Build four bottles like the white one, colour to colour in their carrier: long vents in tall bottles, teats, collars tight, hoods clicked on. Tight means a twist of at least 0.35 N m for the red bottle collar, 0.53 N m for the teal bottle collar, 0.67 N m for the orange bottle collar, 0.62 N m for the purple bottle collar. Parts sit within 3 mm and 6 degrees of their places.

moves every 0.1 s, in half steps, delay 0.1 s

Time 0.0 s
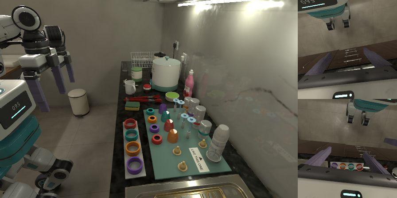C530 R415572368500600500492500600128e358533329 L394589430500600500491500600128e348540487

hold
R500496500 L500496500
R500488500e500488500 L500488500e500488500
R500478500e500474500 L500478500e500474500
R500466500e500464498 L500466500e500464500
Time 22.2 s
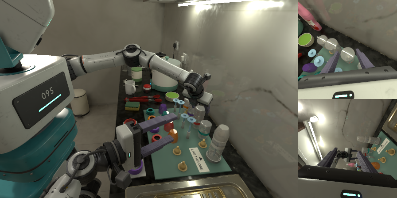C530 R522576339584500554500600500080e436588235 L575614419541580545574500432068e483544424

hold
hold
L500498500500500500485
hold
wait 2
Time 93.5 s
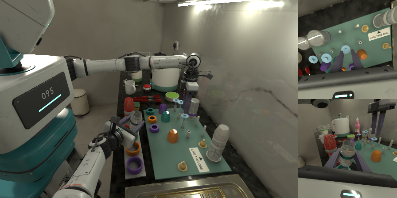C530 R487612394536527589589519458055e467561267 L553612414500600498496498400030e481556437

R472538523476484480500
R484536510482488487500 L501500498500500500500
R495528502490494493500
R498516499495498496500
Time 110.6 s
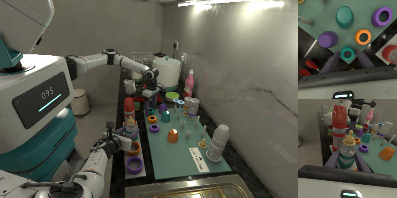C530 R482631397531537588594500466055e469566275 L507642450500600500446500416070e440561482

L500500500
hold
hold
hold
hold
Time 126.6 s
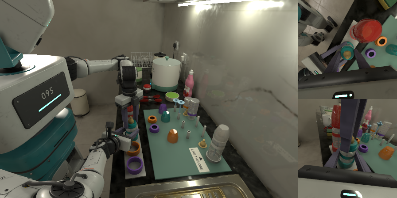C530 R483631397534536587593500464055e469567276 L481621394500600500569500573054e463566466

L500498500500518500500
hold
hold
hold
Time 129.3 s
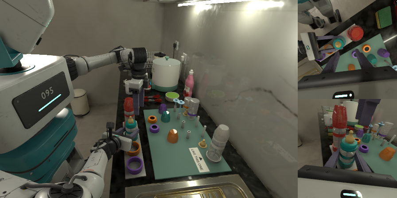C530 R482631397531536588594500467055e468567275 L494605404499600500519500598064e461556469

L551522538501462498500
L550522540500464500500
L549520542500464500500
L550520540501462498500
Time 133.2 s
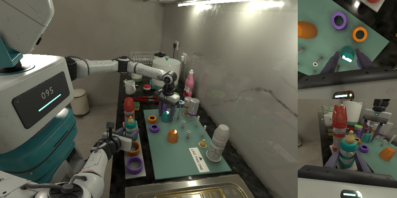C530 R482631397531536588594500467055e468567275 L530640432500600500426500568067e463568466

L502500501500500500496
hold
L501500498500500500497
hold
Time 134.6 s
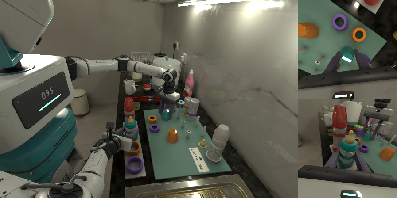C530 R482631397531536588594500467055e468567275 L529633431500600500426500568055e462564467

L443442457
L433450450
L432452447
L430452446
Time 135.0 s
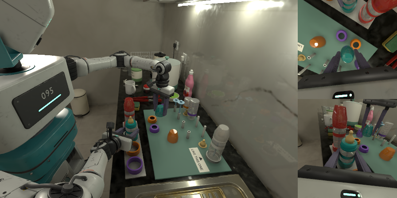C530 R482631397531536588594500467055e468567275 L516621421501600501426500568055e459561470

L430452446
L431452445
L431452445
L431452445
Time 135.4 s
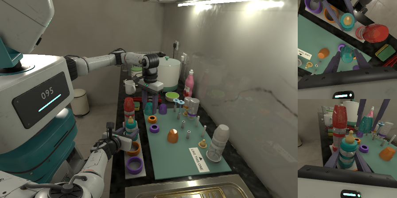C530 R482631397531536588594500467055e468567275 L501610409501600501426500568055e459557470

L431452445
L432460445e519476482
L437478450
L455506464
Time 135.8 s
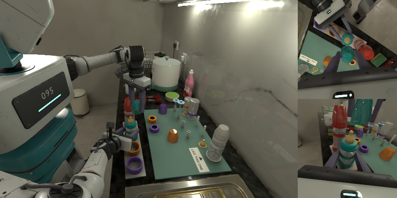C530 R482631397531536588594500467055e468567275 L485601398501600501426500568055e464553466

L481538483
L495550496
L500544500
L500528500
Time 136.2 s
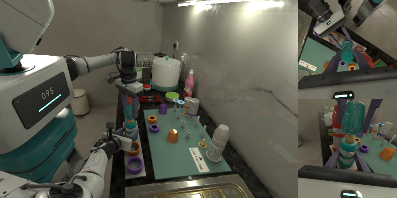C530 R482631397531536588594500467055e468567275 L481608395500600501426500568055e464557466

hold
hold
hold
L500510500
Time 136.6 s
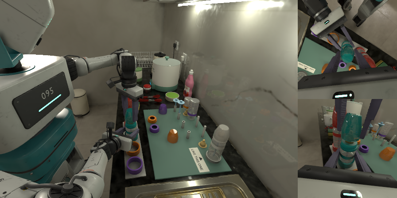C530 R482631397531536588594500467055e468567275 L481611394500600500426500568055e464557466

L501520498
L501518498500494500500
L500508500498488499500
L500504500498478499500
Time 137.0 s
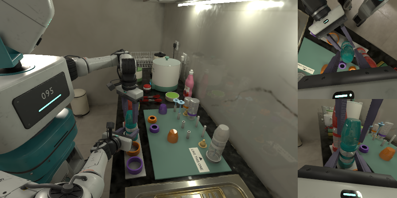C530 R482631397531536588594500467055e468567275 L481614394500600500424500565055e463559466

L500504500500470500500
L500502500500464500500
L500502500500462500500
L500502500500464500500
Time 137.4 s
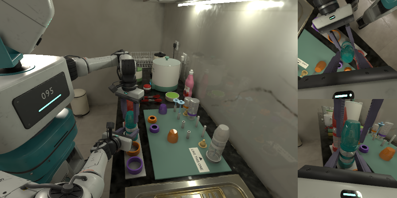C530 R482631397531536588594500467055e468567275 L481614394500600500411500546055e463559466

L502502501500464500500
L502504501500462500500
L500504500500462500500e500494500
L500502500500464500500
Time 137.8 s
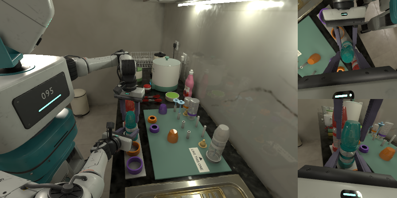C530 R482631397531536588594500467055e468567275 L481615394500600500402500518055e463559466

L499502502500468500500
L499504502500476500500
L500504500500484500511
L500502500500492500500
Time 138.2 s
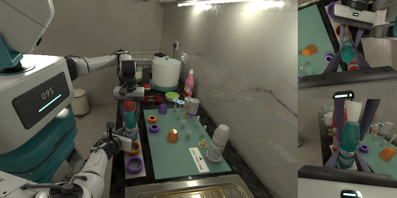C530 R482631397531536588594500467055e468567275 L481615394500600500400500497055e463559467

hold
hold
hold
hold
L500490500
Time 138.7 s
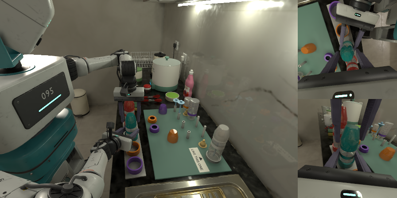C530 R482631397531536588594500467055e468567275 L481616394500600500400500495066e463559467

L500478500
L500462500
L500452500
L502458501
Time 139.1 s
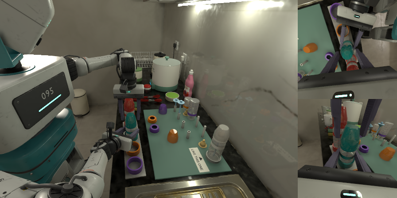C530 R482631397531536588594500467055e468567275 L481609394501600500400501495066e464556466

L502472501
L500488500
hold
L500500500
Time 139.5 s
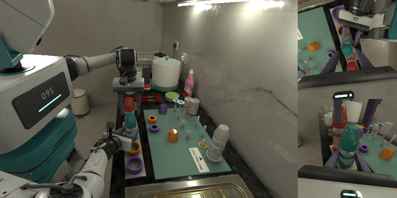C530 R482631397531536588594500467055e468567275 L481604394500600500400500495066e464554466

L500500500500500500460
L500500500500500500460
L500500500500500500460
hold
L500500500500500500467
hold
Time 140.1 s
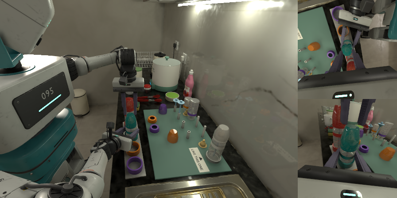C530 R482631397531536588594500467055e468567275 L481604394501600500400500495026e464554466

hold
hold
hold
hold
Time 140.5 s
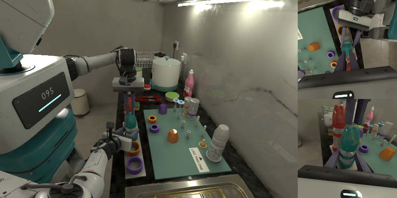C530 R482631397531536588594500467055e468567275 L481604394501600500400501495014e464554466

L502504501
L502510501
L500516500
L500518500
L500520500
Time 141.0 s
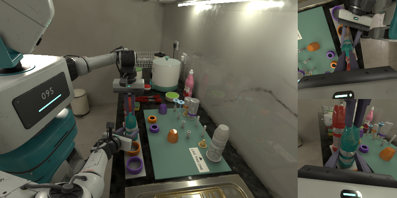C530 R482631397531536588594500467055e468567275 L481606394501600500400501495014e464555466

L500526500
L500530500
L500530500501500503500
L500528500
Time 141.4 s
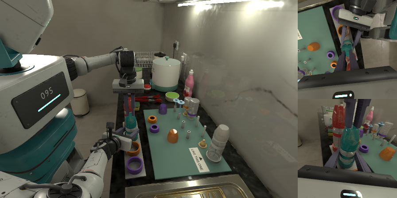C530 R482631397531536588594500467055e468567275 L481606394501600500400501495014e464555466

hold
hold
R500502500500500500519 L500512500
L502492501499498502503
L507458503494492499500
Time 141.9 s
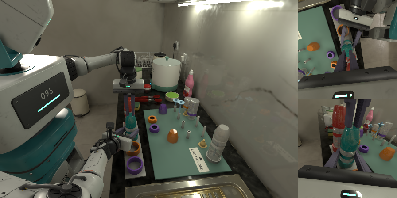C530 R482631397531536588594500467055e468567275 L481606394500600500400500495014e464555465

L517428510488484497514e482472516
L545450531487478494500e466482533
R501496498 L573488553486476492512
R497492488 L586510563486478492500
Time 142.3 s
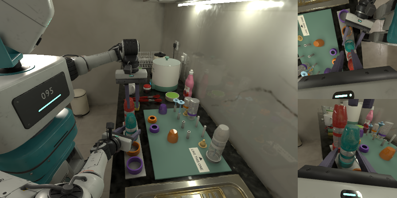C530 R482632397531536588594500467074e468567275 L488596399503600492402502482038e458552471

R492486470 L588512564484478491512
R484474449505502504500 L588510564484476491500
R481464439509506509500 L589510564487476490512
R493460448513508510500 L590510563487476490500
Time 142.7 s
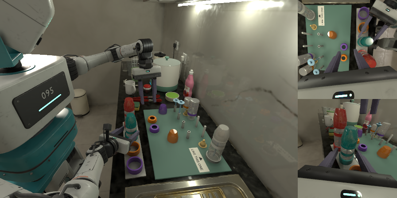C530 R479627389531535588594503465074e465565263 L508598413511598482407504464062e450556477

R506458463513508510500 L588510564487476490504
R514458473512508512500 L589510564487476490500
R521458479514508513503 L589510564485476489500
R522458481515508511500 L590510563485476489500
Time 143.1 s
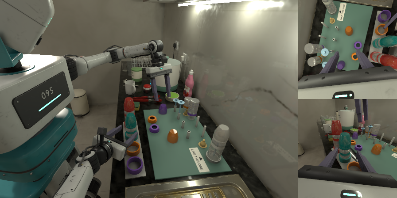C530 R481618381534530589591514460074e460565252 L527600427522594474415505448068e449558478

R522458479513508510500 L590508563487476490500
R522458479513508510500 L590508563487478490500
R522456479513508510500 L590508563485476489500
R521456479512508512500 L590508563485476489500
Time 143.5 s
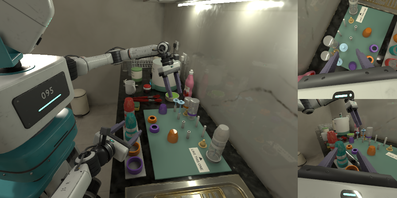C530 R486609376538524589586526457077e455565246 L547602441533589469426504433068e454560475

R522456479513510510500 L588512562487476490500
R522458479513510510500 L584522557487476490500
R521458479513508510500 L574532551488476488500
R521456479513508510503 L548536530492480490500
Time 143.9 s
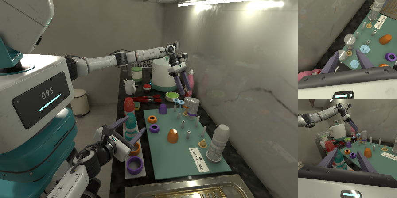C530 R490599372542519589580537454077e451563240 L565606455544583466439500421068e462562467

R522456479515508511500 L522532510494486493500
R522456479515508511500 L506520501498492495500
R523460478512508512500 L503506499
R521458479513508510500
